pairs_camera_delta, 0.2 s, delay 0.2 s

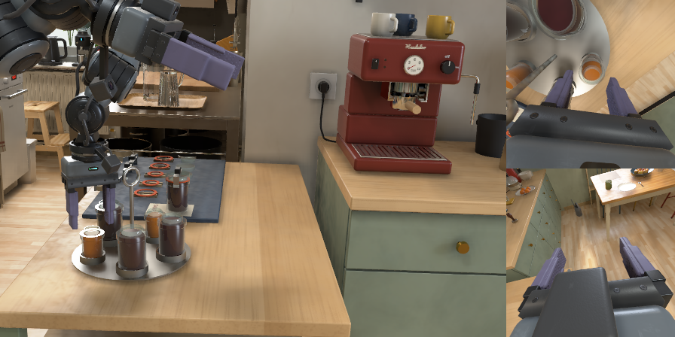R -31 -115 663, 91 41 3, -8 27 -96, 94. L -312 97 1102, -5 96 28, -86 10 -50, 57. Base. Camera 1302, 4 -96 -28

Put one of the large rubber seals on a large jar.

R: position x=+0 y=+0 z=+0 | L: position x=+1 y=-64 z=+51 rotation rx=+0.6 ry=-10.1 rz=-2.8 grip=+13 | base forward=+0 left=+0 turn_left=+0.0
